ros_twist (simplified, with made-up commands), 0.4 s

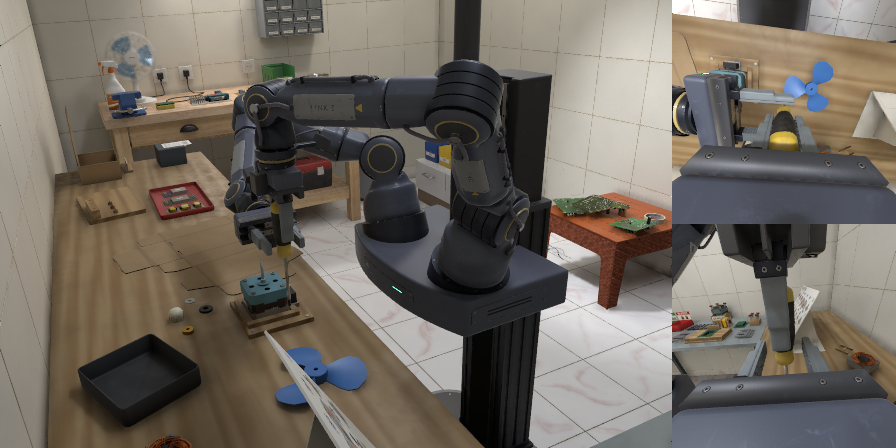R 436 103 230, 0 100 -5, 100 0 0, 50. L 434 103 254, 0 0 -100, 0 100 0, 29. Base. Camera 727 977 640, -38 -84 -38, -90 43 -5

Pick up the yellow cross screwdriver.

right_twist: {linear: {x: 0.000, y: -0.102, z: 0.003}, angular: {x: 0.00, y: 0.00, z: 0.00}}
right_gripper: {position: 0.050}
left_twist: {linear: {x: 0.000, y: -0.002, z: 0.000}, angular: {x: 0.00, y: 0.00, z: -0.01}}
left_gripper: {position: 0.000}
cmd_vel: {linear: {x: 0.000, y: 0.000}, angular: {z: 0.000}}
